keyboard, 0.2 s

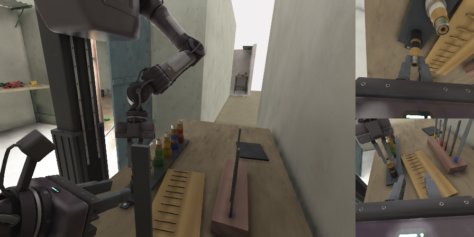R -113 219 273, 47 37 80, 86 0 -50, 38. L -122 275 464, 0 91 -41, 100 0 0, 15. Base. Camera 379, 1 28 96, 100 -2 0

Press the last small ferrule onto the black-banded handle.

R> s1 L> r11 x15
